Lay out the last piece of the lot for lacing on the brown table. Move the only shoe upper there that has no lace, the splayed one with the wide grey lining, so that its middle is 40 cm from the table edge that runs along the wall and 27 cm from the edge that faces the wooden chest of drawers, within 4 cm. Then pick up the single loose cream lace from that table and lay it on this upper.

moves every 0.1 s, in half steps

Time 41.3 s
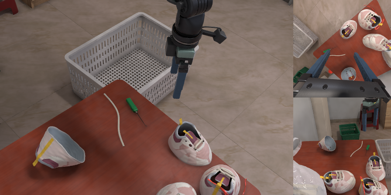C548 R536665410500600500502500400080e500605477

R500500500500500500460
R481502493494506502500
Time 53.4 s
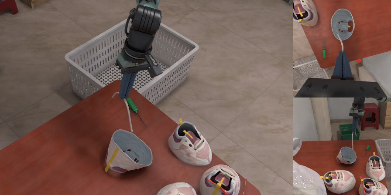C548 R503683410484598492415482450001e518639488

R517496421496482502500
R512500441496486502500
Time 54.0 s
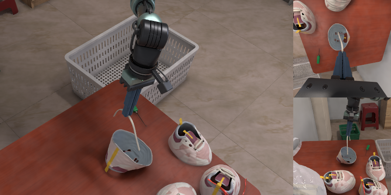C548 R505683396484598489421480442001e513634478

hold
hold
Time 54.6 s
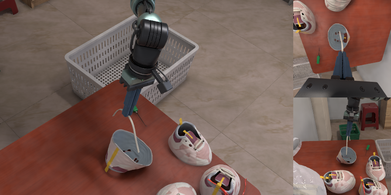C548 R505683397484598488421480442001e513634478

hold
hold
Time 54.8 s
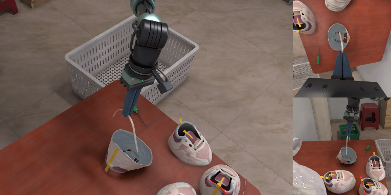C548 R505683397484598488421480442001e513634478

hold
hold
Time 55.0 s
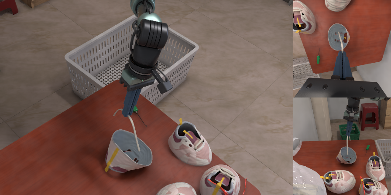C548 R505683397484598488421480442001e513634478

hold
hold
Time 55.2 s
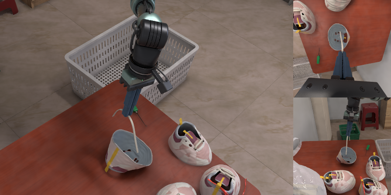C548 R505683397484598488421480442001e513634478

hold
hold
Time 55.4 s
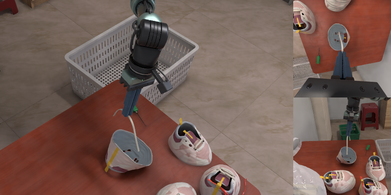C548 R505683397484598488421480442001e513634478

hold
hold
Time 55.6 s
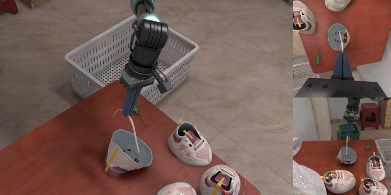C548 R505683397484598488421480442001e513634478

hold
hold
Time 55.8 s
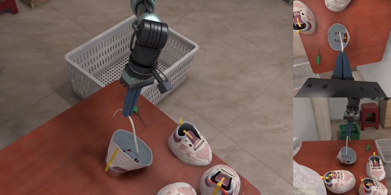C548 R505683397484598488421480442001e513634478

hold
hold
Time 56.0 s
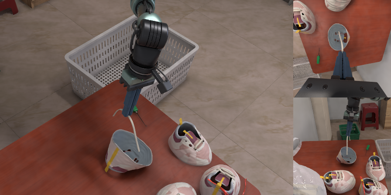C548 R505683397484598488421480442001e513634478

hold
hold
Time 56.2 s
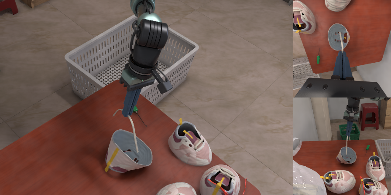C548 R505683397484598488421480442001e513634478

hold
hold
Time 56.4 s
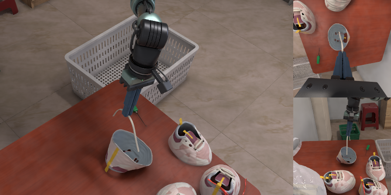C548 R505683397484598488421480442001e513634478

hold
hold
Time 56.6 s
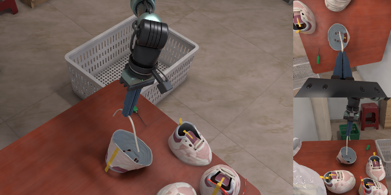C548 R505683397484598488421480442001e513634478

hold
R504522496e498500498
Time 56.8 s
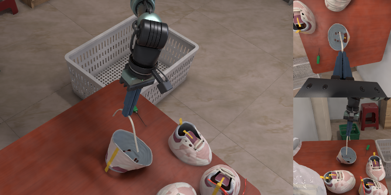C548 R505683397484598488421480442001e513634478

R507542489500502500500e504500496
R511550485e509502491
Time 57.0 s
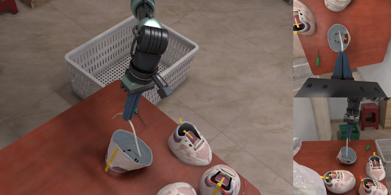C548 R506687395484598488421480442001e513634477

R515550483e511500487
R520536475498500502500e508496477
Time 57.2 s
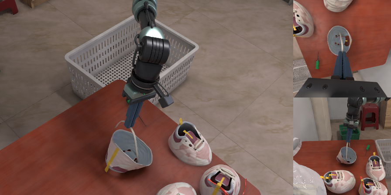C548 R508693394484598489421480442001e514634476

R526520464
R524518464496500502500
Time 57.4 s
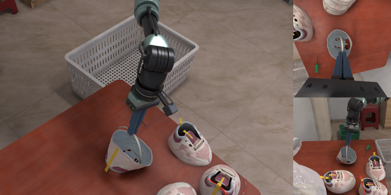C548 R511696390483598488421479443001e515633472

R516524471496500504500
R503534482496500504500
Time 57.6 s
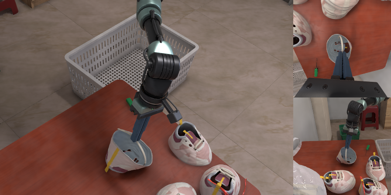C548 R512699386481597487421477443001e516632469

R491544493496500504500
R488550501494500504500
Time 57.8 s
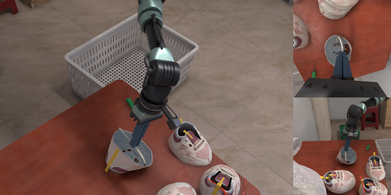C548 R512703385479597486421475443001e517632469

R488550501494500506500
R488550501496500506500
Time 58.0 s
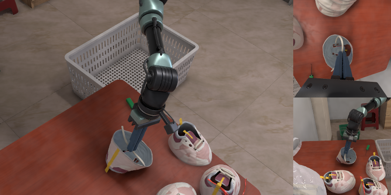C548 R510709385477596484422472444001e519633469

R488550501496500504500
R488546499496500504500
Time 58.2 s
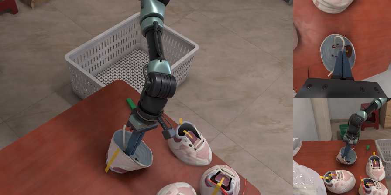C548 R509715385476595483423470444001e520633469

R490538499496500504500
R494520500
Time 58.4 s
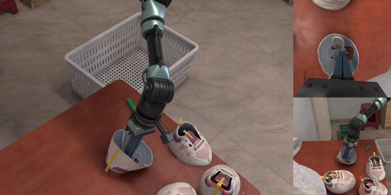C548 R508719385474595482423468445001e521633468

R498506500498500502500
hold
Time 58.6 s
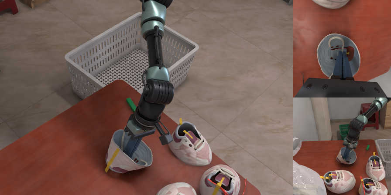C548 R507720385473594481423467445001e521633468

R500500500
R500500502500500500515
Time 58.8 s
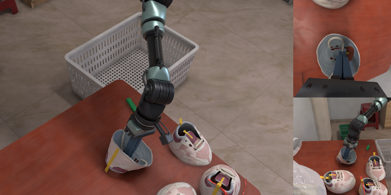C548 R507720385473594481423467445001e521634468

hold
R500500500
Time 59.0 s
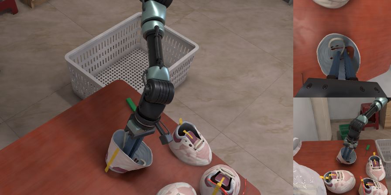C548 R507720385473594481423467445016e521634468

hold
R502496500e492496499
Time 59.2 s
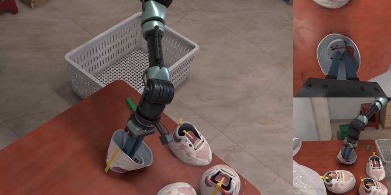C548 R507720385473594481423467445016e521634468

R506480504
R511458507
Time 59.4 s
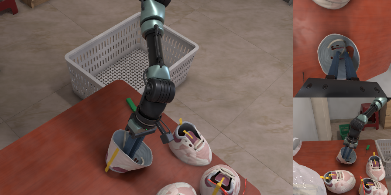C548 R508718386473594481423467445016e520634469

R517442513
R519430515500500500540
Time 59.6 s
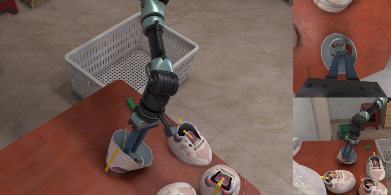C548 R510712387473594481423467445016e520635473

R517420513502500500540
R515414511502500500540e491500511
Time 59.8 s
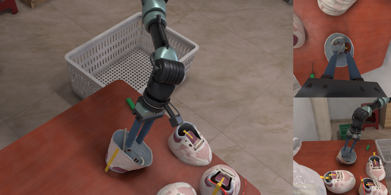C548 R512703389473594481423467445036e520636475

R513408509500500500540e486494503
R509408507500500500530e486492497
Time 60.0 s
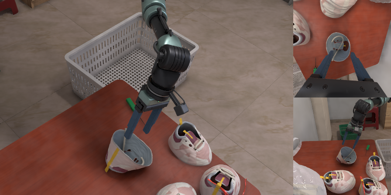C548 R513692390473594480423467445065e518636476

R506426506e487492491
R504450504
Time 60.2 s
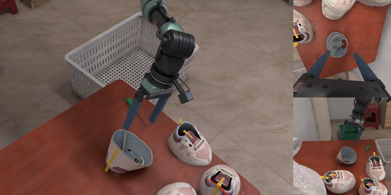C548 R514684390473594480423467445080e517635476

R502476500
hold
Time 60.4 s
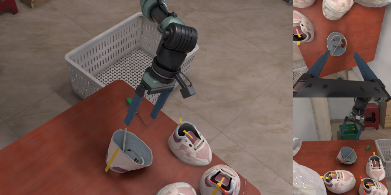C548 R514681390473594480423467445080e516635475

R500500500
hold
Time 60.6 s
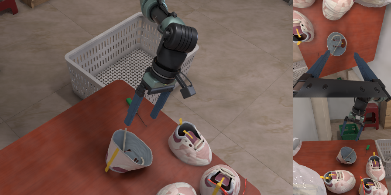C548 R514681390473594481423467445080e516635475

hold
hold
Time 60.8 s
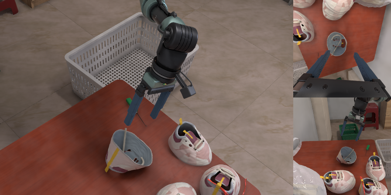C548 R514681390473594481423467445080e516635475

hold
hold
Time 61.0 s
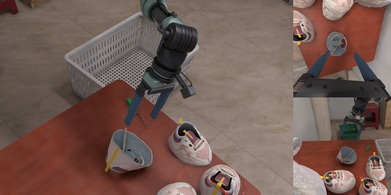C548 R514681390473594481423467445080e516635475

hold
hold
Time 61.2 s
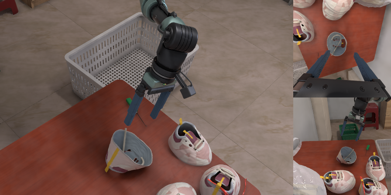C548 R514681390473594481423467445080e516635475

done
